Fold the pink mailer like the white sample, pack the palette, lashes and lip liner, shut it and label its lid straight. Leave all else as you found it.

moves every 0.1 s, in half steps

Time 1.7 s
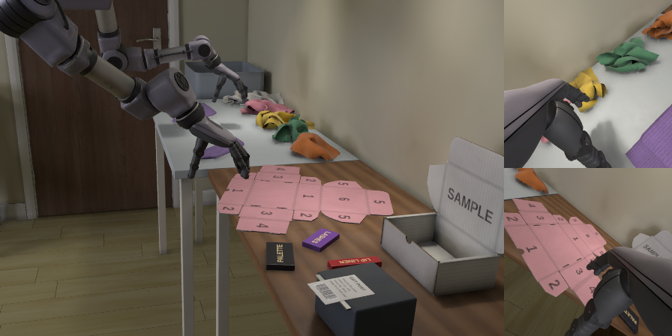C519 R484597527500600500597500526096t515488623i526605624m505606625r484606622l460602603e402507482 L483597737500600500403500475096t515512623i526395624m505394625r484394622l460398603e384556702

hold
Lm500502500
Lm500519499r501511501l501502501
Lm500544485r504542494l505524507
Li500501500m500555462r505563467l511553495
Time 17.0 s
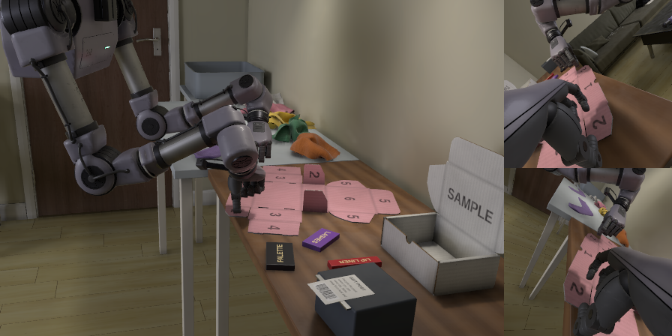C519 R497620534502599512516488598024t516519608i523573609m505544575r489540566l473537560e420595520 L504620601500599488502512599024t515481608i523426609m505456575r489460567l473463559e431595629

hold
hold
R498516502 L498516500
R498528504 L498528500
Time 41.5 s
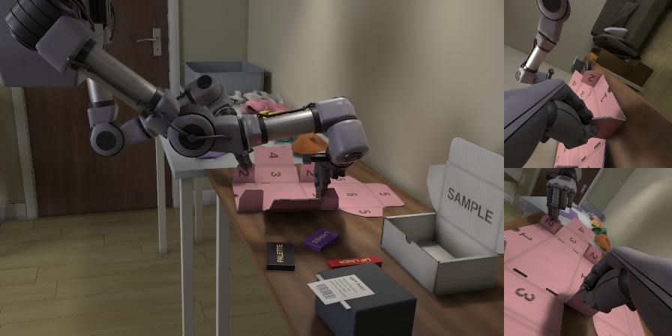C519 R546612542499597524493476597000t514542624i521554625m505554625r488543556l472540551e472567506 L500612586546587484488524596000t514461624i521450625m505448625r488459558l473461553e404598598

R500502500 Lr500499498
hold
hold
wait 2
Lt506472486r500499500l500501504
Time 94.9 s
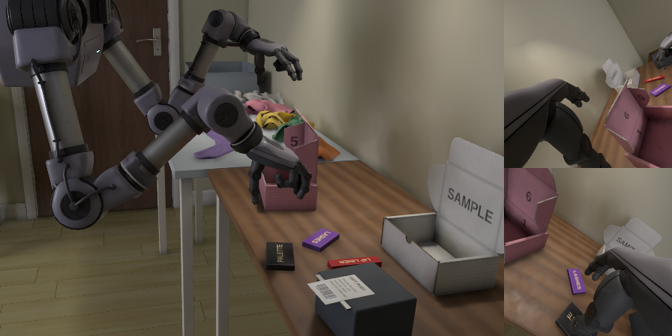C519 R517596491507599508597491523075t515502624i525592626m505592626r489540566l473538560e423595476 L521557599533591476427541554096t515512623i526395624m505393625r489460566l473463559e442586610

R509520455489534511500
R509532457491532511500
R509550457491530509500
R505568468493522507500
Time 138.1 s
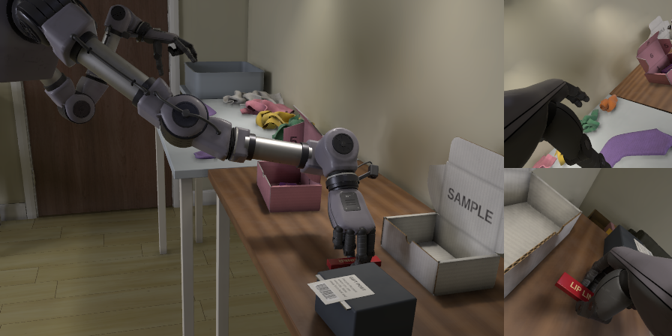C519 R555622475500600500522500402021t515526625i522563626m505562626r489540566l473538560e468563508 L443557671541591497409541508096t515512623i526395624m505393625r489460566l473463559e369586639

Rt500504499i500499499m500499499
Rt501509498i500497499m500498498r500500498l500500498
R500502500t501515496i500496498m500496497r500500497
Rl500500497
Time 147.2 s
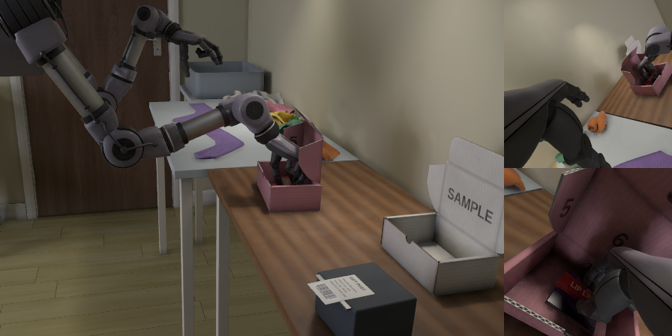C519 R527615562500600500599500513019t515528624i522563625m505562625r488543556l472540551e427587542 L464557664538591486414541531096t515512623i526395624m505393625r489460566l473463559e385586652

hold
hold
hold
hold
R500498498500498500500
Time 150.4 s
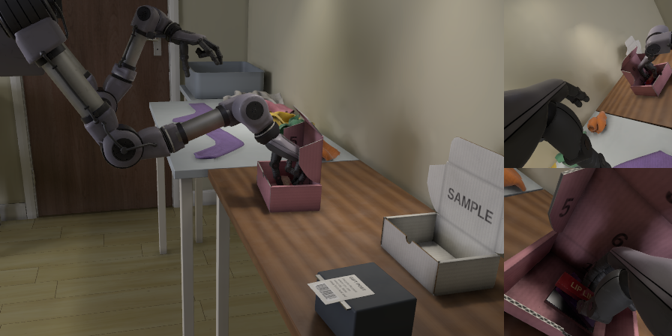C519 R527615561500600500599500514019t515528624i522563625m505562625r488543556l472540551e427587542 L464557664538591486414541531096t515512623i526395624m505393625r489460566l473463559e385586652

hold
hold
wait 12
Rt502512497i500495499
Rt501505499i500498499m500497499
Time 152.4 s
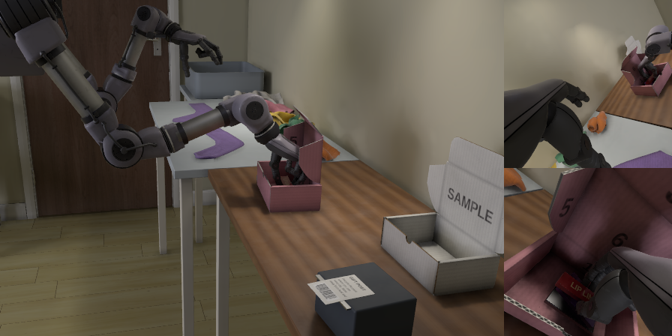C519 R527615561500600500599500514023t515526624i522564625m505564625r488543556l472540551e427587542 L464557664538591486414541531096t515512623i526395624m505393625r489460566l473463559e385586652

Rt500498500i500502500m500502500
Rt500494500i501506500m500506500r500499502l500499501
Rt500492500i501509500m500510500r500499505l500499504
Rt500490500i501511500m500512500r500497506l501498505
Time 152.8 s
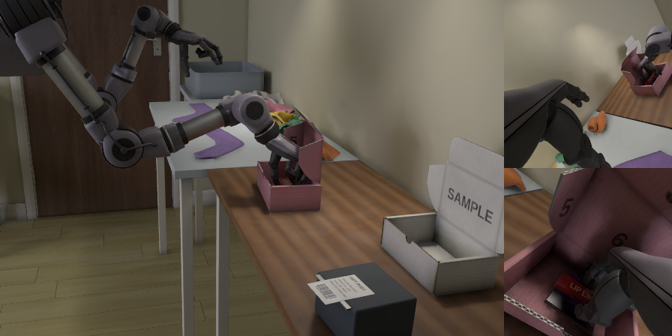C519 R527615561500600500599500514036t515520625i523571625m505572625r488542559l473539553e427587542 L464557664538591486414541531096t515512623i526395624m505393625r489460566l473463559e385586652

Rt500490500i501511500m500512500r500498506l501498506
Rt500489500i501511500m500511500r500499505l500499504
Rt500489500i501511500m500512500r500500504l500500503
Rt500489500i501511500m500514499l500500502
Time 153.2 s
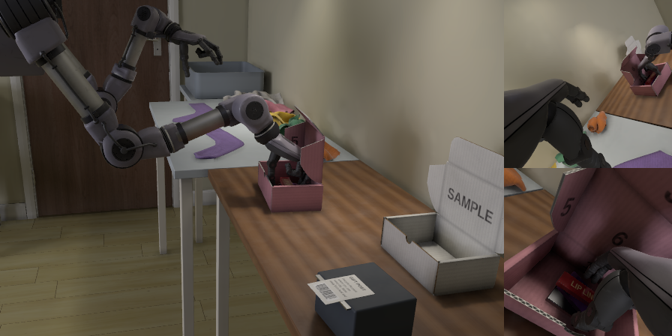C519 R527615561500600500599500514060t515509625i524584625m505584626r489540565l473538558e427587542 L464557664538591486414541531096t515512623i526395624m505393625r489460566l473463559e385586652

Ri501508500m500513499
Rm500511499
Rt501496499i500502500
Rt501495499
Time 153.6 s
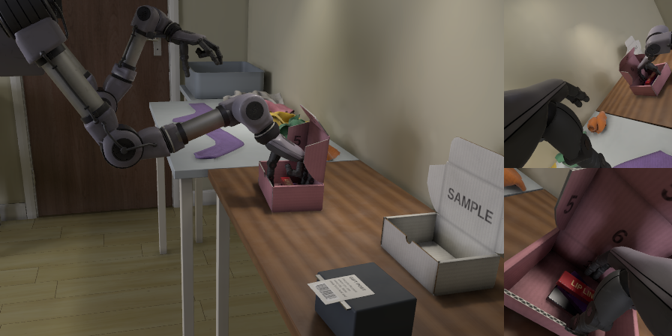C519 R527615561500600500599500514074t515505625i525592625m505596625r489540566l473537559e427587542 L464557664538591486414541531096t515512623i526395624m505393625r489460566l473463559e385586652

Rm500503499
Rt500494499m500502499
Rt500494499m500501499
R502482500t500493499m500501500
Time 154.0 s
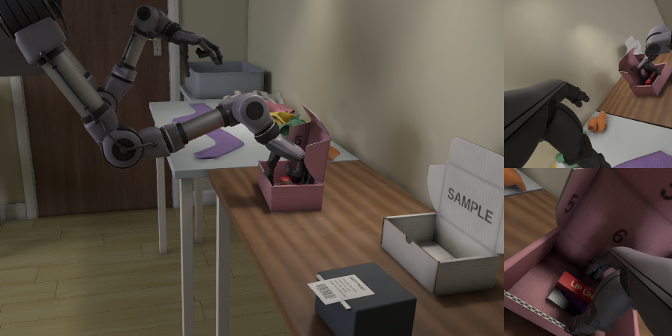C519 R527614561500600500599500514075t515503624i525592625m505595625r489540566l473537559e427587542 L464557664538591486414541531096t515512623i526395624m505393625r489460566l473463559e385586652

R500456500m500501500
R486436497m500500501
R467430492
R437446483t500502501m500498500
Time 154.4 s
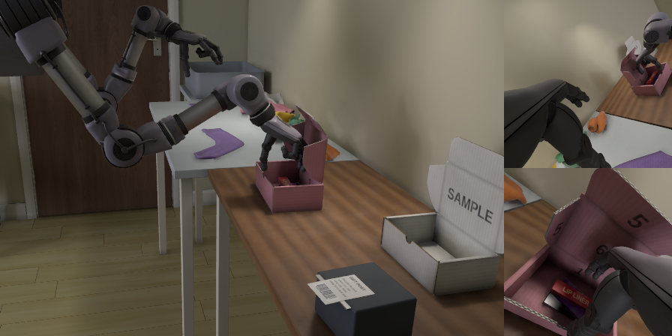C519 R524603561501600500599499514081t515497624i525592625m505596625r489540566l473537559e427587542 L464557664538591486414541531096t515512623i526395624m505393625r489460566l473463559e385586652

R410466478t500504501m500497500
R417458483504498500500
R450428495508496501500
R489402505512494501500
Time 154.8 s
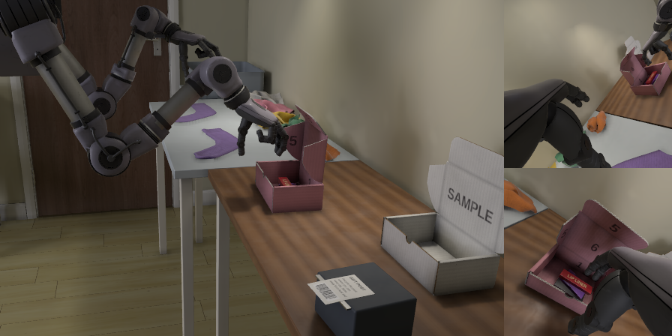C519 R509589558501600504599498515076t515501625i525592625m505593625r489540566l473537559e421591537 L463557664538591486414541531096t515512623i526395624m505393625r489460566l473463559e385586652

R511390511514492500500
R517388514514492500500
R519386514514492500500
R538404516512492499500
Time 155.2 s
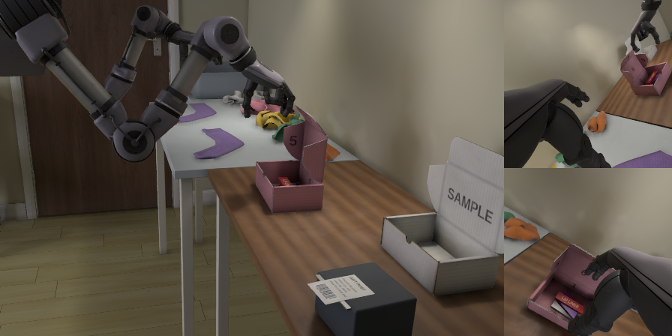C519 R513566561502599514598495521076t515501625i525592625m505593625r489540566l473537559e435582536 L464557664538591486414541531096t515512623i526395624m505393625r489460566l473463559e385586652

R563424517510494499500
R587452517
R603482517
R611502516
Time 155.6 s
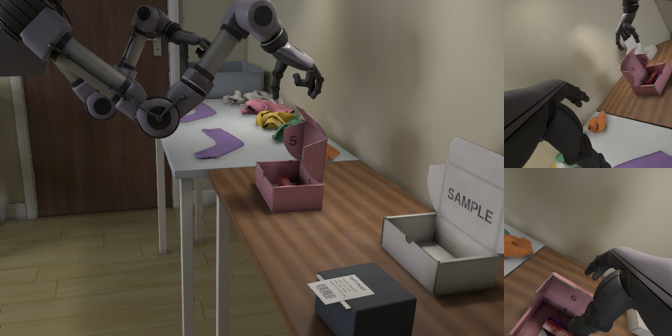C519 R532557565500598518597496523076t515501625i525592625m505593625r489540566l473537559e449568540 L464557664538591486414541531096t515512623i526395624m505393625r489460566l473463559e385586652

R611510514500500498500
R595524512
R569540509
R540538506
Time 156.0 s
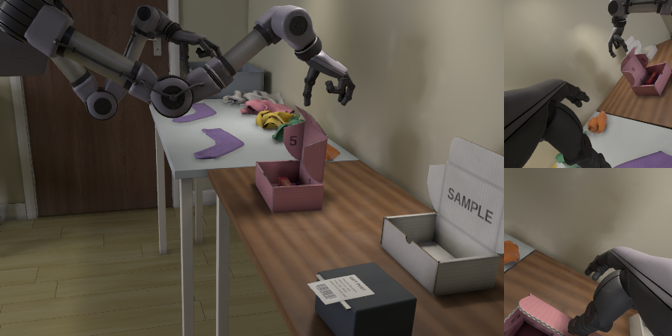C519 R550563567500598518597496523076t515501625i525592625m505593625r489540566l473537559e456557544 L464557664538591486414541531096t515512623i526395624m505393625r489460566l473463559e385586652

R516522502
hold
hold
hold
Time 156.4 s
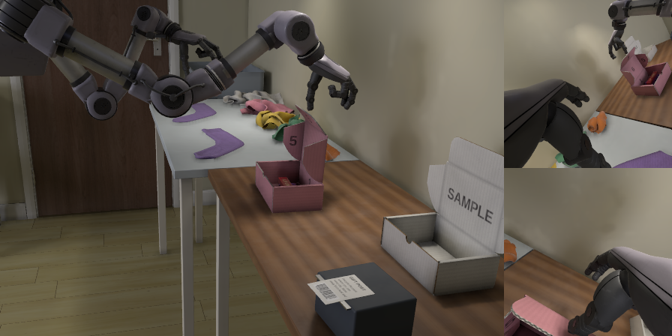C519 R551564567501598518597495523076t515501625i525592625m505593625r489540566l473537559e456557545 L464557664538591486414541531096t515512623i526395624m505393625r489460566l473463559e385586652

hold
hold
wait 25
R494510501500494500500t500502500i500497500m500497500
R482522502500488500500t500506500i499494500m500493500
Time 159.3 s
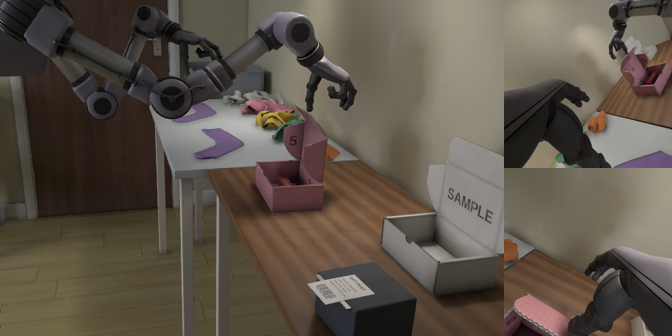C519 R550566568501598518596494526074t515502625i524591625m505591625r489540566l473537559e456558544 L464557664538591486414541531096t515512623i526395624m505393625r489460566l473463559e385586652

R454534495500492504500t500509500i499491500m500490500
R433538489499498508500t500511500i499490500m500489500
R443538490499500510500t500511500i499489500m500489500
R465532492499500510500t500510500i499489500m500489500
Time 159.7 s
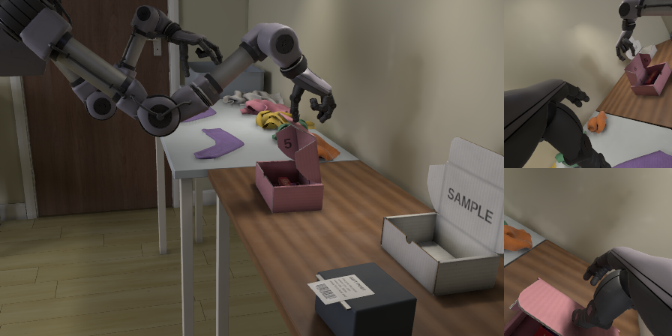C519 R538573566496598517596499528047t515515625i523578626m505578625r489540566l473537559e450567540 L464557664538591486414541531096t515512623i526395624m505393625r489460566l473463559e385586652

R484526496499500510500t500509500i499489500m500489500
R492524499499500510500t499509500i500495500m500495500
R500524500499500510500t499503500i500495500m500496500
R508522501t499504500m500498500
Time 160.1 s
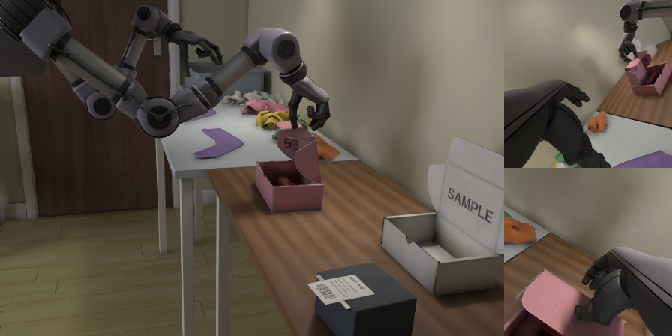C519 R537576565490598516596506528034t515521625i523570626m505570626r489540566l473537559e449568540 L464557664538591486414541531096t515512623i526395624m505393625r489460566l473463559e385586652

R512520501t500502499
R510518501t500511498i500496499m500495499r500500499l500500499
R506518501500500500500t501518496i499492498m500492497r500500497l500500497
R502520500t500518496i499492498m500492497
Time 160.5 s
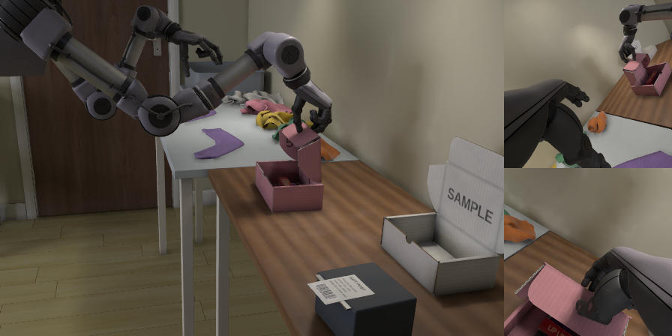C519 R538579565488598516596507528022t516528623i522565625m505564624r489540565l473537558e450567540 L464557664538591486414541531096t515512623i526395624m505393625r489460566l473463559e385586652

R496520502t499498501i500503501m500504501r500500501l500500501
R492520501t499493502i501506501
R494516499t499492502i501507501m500507502
Rt499494501i500503500m500502500r500500501
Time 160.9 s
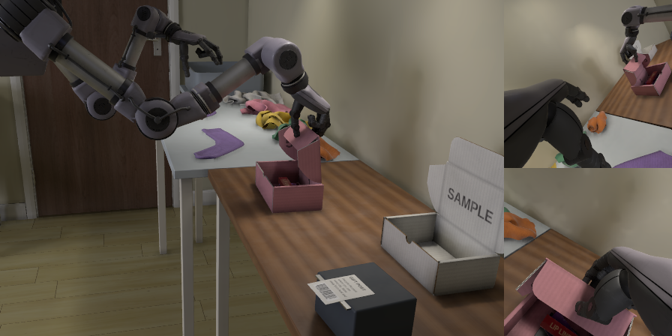C519 R537582565488598516596507528027t516526624i522568625m505568625r489540566l473537559e448569540 L464557664538591486414541531096t515512623i526395624m505393625r489460566l473463559e385586652

R500504500i500500501
Rt498498501i500499500m500499500
hold
Rt498501500
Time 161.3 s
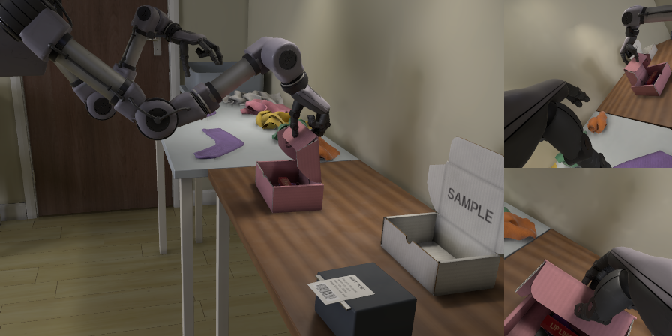C519 R537582565488598516596507528031t515522625i522568625m505568625r489540566l473537559e448569540 L464557664538591486414541531096t515512623i526395624m505393625r489460566l473463559e385586652

hold
R496506500500500496500t498503499
R488506497501500492500
R480510496501500486500t499502500
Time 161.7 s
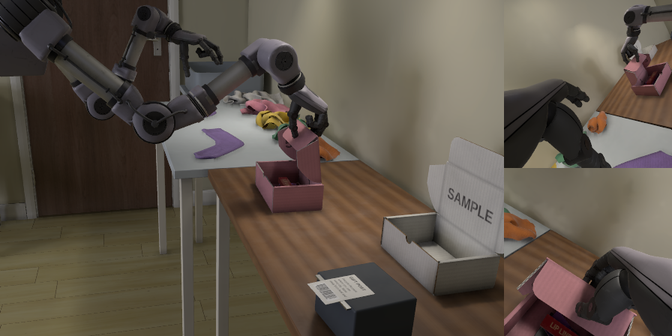C519 R536582565491598516596504528028t515525624i522568625m505568625r489540566l473537559e446571539 L464557664538591486414541531096t515512623i526395624m505393625r489460566l473463559e385586652

R474514495504500480500t499502500
R468518495505500476500
R467522492505500474500
R466526494505500470500
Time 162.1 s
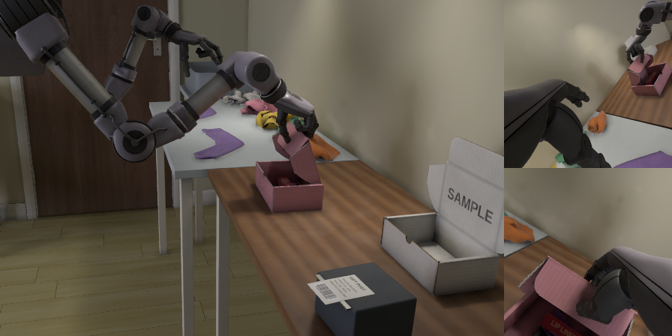C519 R530585564510598519595485528027t514526624i522569625m505568625r489540566l473537559e436581533 L464557664538591486414541531096t515512623i526395624m505393625r489460566l473463559e385586652

R466530494505500468500i500499500
R468534495508500467500t500500501
R470536495508500465500
R472536495506500462500t501500500
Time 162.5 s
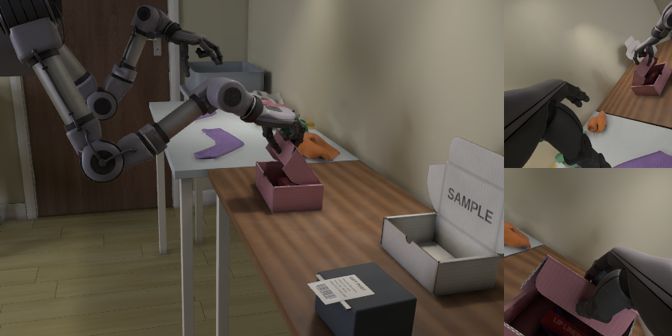C519 R525591563533591524588461526028t514525625i522569625m505568625r489540566l473537559e419591526 L464557664538591486414541531096t515512623i526395624m505393625r489460566l473463559e385586652

R472536495506500462500
R474538495508500465500i500498500
R476540495507500469500
R480540498505500472500
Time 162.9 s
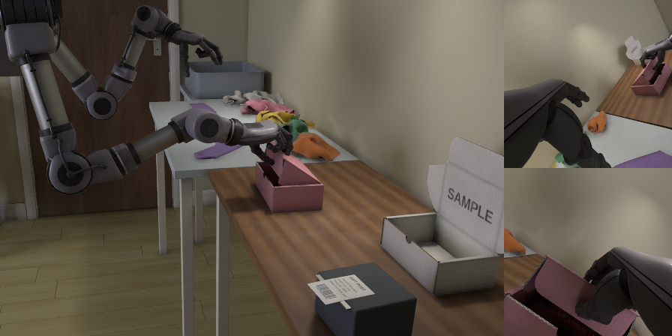C519 R520597562554579528576440524030t515524625i522569626m505569625r489540566l473537559e402597522 L464557664538591486414541531096t515512623i526395624m505393625r489460566l473463559e385586652

R484536498504500478500t500503499
R490528499503500486500
R496516500m500498500
Rt500506499i500497499
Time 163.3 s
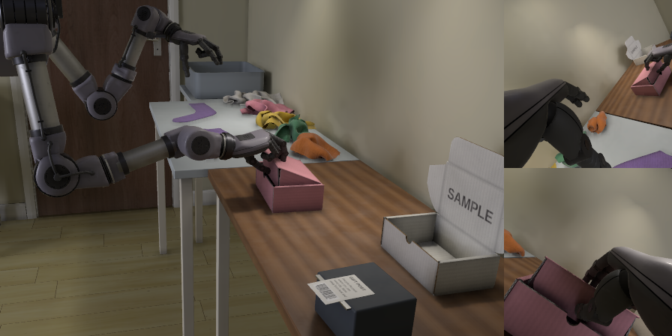C519 R518601562561574529571433523032t515522625i522569626m505569626r489540566l473537559e395598521 L464557664538591486414541531096t515512623i526395624m505393625r489460566l473463559e385586652

hold
Rt501507499i500496499m500497499
Rt501506499i500497499
Rt501508498i500495499m500496498r500500499l500500499
Rt501510498m500495499r500500497l500500498
Rl500500497
Rt500508499r500500497
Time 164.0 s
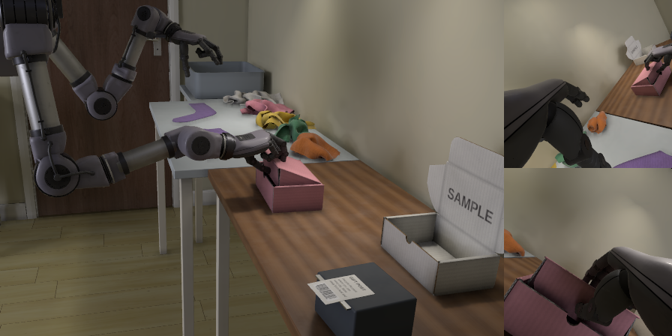C519 R518601562561574529571433523030t515524624i522569625m505569625r489540564l473537557e395598521 L464557664538591486414541531096t515512623i526395624m505393625r489460566l473463559e385586652

Rr500501498l500501498
Rr500501498
Rr500501498l500501499
hold
Rr500500498l500500499
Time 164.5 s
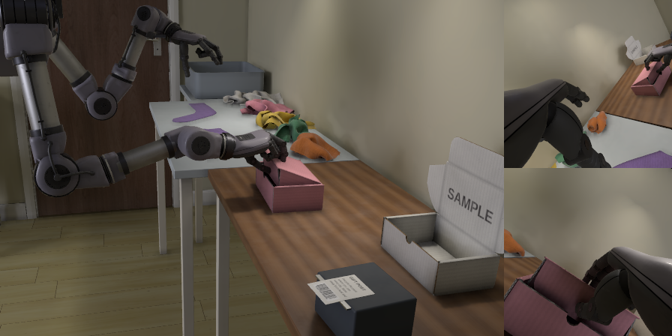C519 R518601562561574529571433523029t515524625i522568625m505568625r488541560l473539555e395598521 L464557664538591486414541531096t515512623i526395624m505393625r489460566l473463559e385586652

Rl500501498
Rr500501498
Rm500497499
Rt500506499
hold
Ri500497499
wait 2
R496504498496500516500
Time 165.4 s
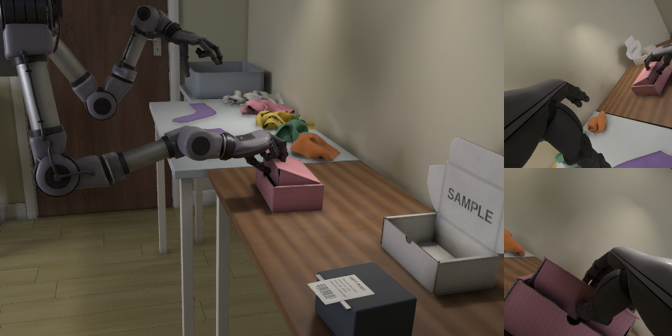C519 R518601562561574529571433523030t515524625i522568625m505568625r488542558l472539553e395598521 L464557664538591486414541531096t515512623i526395624m505393625r489460566l473463559e385586652

R490506495493500531500t500503500i500498500m500499500
R490502495494500536500t500499500i500501500m500499500
R490500497494500534500m500499499
R492500497495498528500t500499500i500501500m500498499
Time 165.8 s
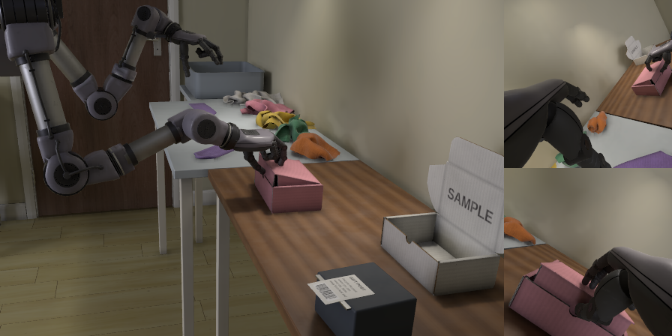C519 R515602561542587526584452525033t515523625i522569625m505572626r488542558l472539553e400597521 L464557664538591486414541531096t515512623i526395624m505393625r489460566l473463559e385586652

R492500497496498522500i500502500m500499499
R492504497497500514500t500497500i500503500m500500499
R492508497499500508500t500495500i501506500m500504499r500500501l500500501
R490514499500500504500t500492499i501509500m500507499r500499504l500499503
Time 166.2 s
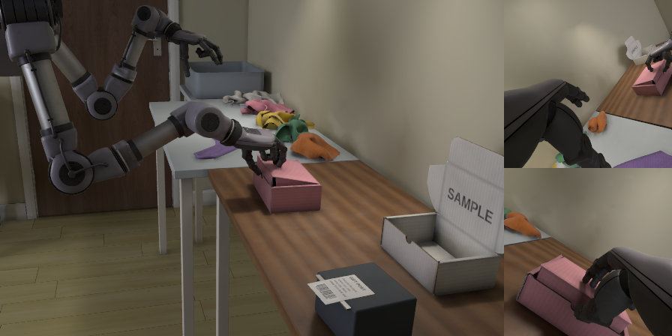C519 R514603560532592524588462527038t514520625i523572625m505575625r488542558l472539553e403596520 L464557664538591486414541531096t515512623i526395624m505393625r489460566l473463559e385586652

R488518497t500490499i501511500m500511499r500499505l500499504
R492522499t501490500i501510501m500512500r500499505l500499504
R496522500i501506500m500511500r500499504l500499503
R498520500t500497500l500499502
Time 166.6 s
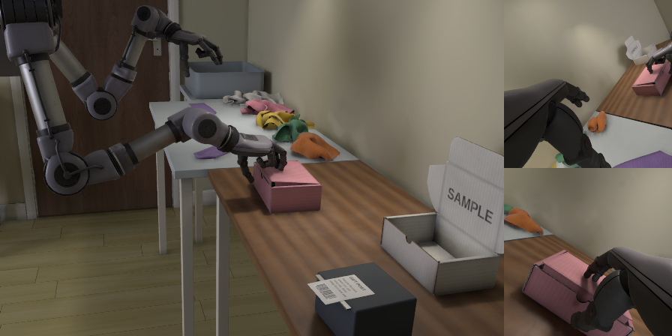C519 R512607560532592524589462527064t515508625i524585626m505590624r489540565l473538558e401597520 L464557664538591486414541531096t515512623i526395624m505393625r489460566l473463559e385586652

R498518500
R498516500m500500501r500500501l500500501
R500512500m500498501
R500508500m500497501
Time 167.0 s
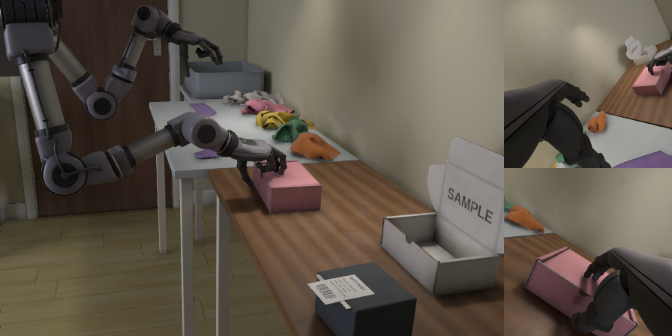C519 R512610560532592524589462527064t515508624i524585625m505591625r489540566l473538560e400597520 L464557664538591486414541531096t515512623i526395624m505393625r489460566l473463559e385586652

Rm500496501
Rm500495501
Rm500494501
hold
Rm500493500
Rm500492500
R498498500t500503500i500497500m500496500
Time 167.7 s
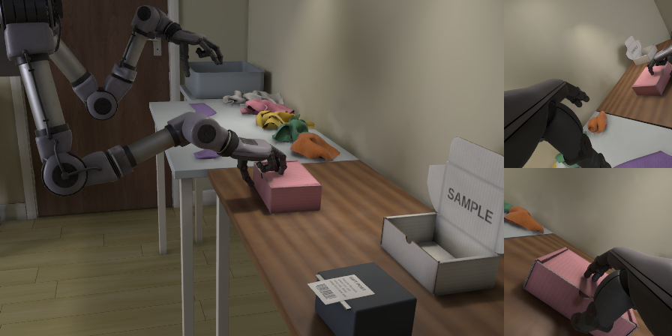C519 R512609560532591524588462527063t515508624i524585625m505589626r489540566l473538560e400597520 L464557664538591486414541531096t515512623i526395624m505393625r489460566l473463559e385586652

R498476500t500507500i499493500m500494500
R494454497t500510500i499490500m500492499
R491440487t500510500i499493500m500491500
R485438474t500503500i500495500m500489500
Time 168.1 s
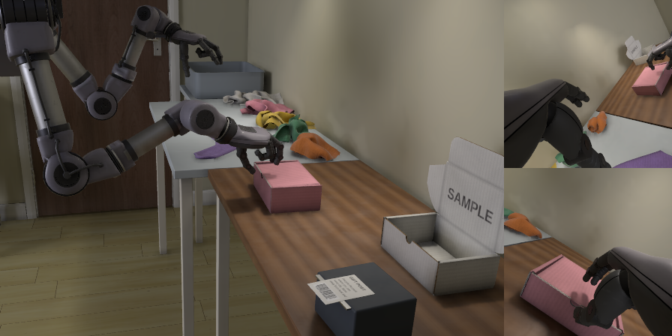C519 R510600558532592524589462527043t515519624i523576625m505579625r489540566l473538560e402596517 L464557664538591486414541531096t515512623i526395624m505393625r489460566l473463559e385586652

R478438463t500502500i500496500m500495500
R478452465t500502500m500496500
R486474480t501504500
Rt500499500m500499500
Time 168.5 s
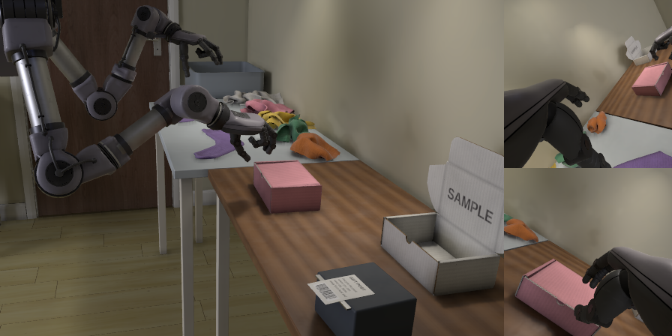C519 R507592552531592524589463527037t515521624i523572625m505573625r489540566l473538560e403592505 L464557664538591486414541531096t515512623i526395624m505393625r489460566l473463559e385586652

R500500502t500499500
Rt499500500
Rt500502500m500499500
hold
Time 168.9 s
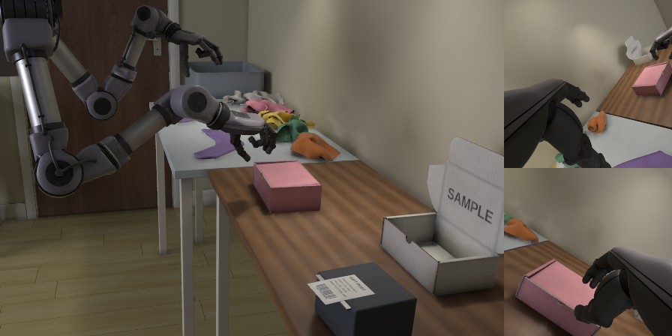C519 R507592552531592524589463527037t515520624i523572625m505573625r489540566l473538560e403592505 L464557664538591486414541531096t515512623i526395624m505393625r489460566l473463559e385586652

hold
hold
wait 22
B501499498
B504498492
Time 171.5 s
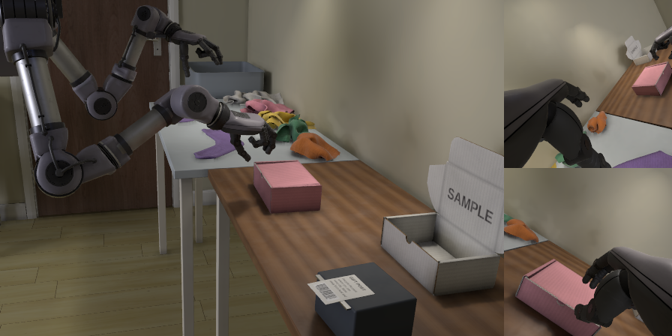C519 R507592552531592524589463527036t515521624i523572625m505572625r489540566l473538560e403592505 L464557664538591486414541532096t515512623i526395624m505393625r489460566l473463559e385586652

B509496482
B514494470
B519492460
B523490450
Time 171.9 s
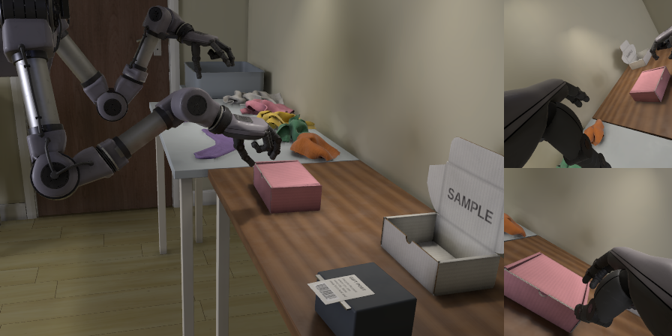C519 R510592540533592521591463520036t515521624i523572625m505572625r489540566l473538560e402592501 L476557655537591483417541538096t515512623i526395624m505393625r489460566l473463559e396586649

B527488442
B530486435
B533484429
B535483424
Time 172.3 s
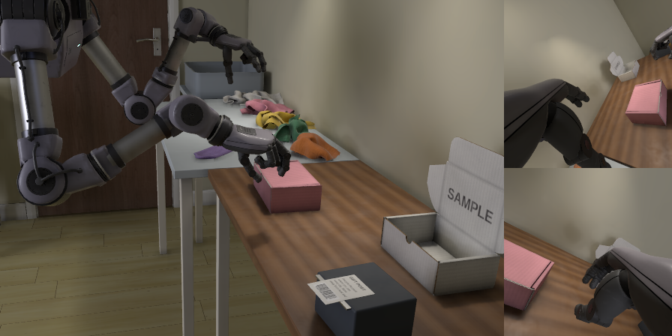C519 R513592510537592515593463502036t515521624i523572625m505572625r489540566l473538560e400592491 L501557629533591477426540553096t515512623i526395624m505393625r489460566l473463559e422586638

B536483421
B537482419
B538481419
B537482421
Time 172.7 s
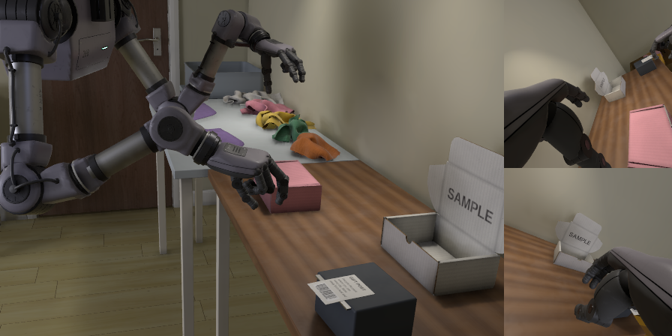C519 R509592472539592506591462480036t515521624i523572625m505572625r489540566l473538560e395592481 L526557590526591469440540569096t515512623i526395624m505393625r489460566l473463559e451586618

B535483423
B534484425
B531485431
B529486438
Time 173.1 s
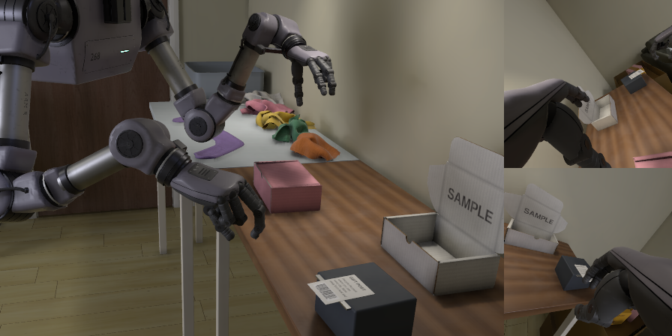C519 R498592438540592497584462461036t515521624i523572625m505572625r489540566l473538560e388592472 L540557551519591464457540581096t515512623i526395624m505393625r489460566l473463559e473586594

B526488445
B521491454
B517493463
B512495474
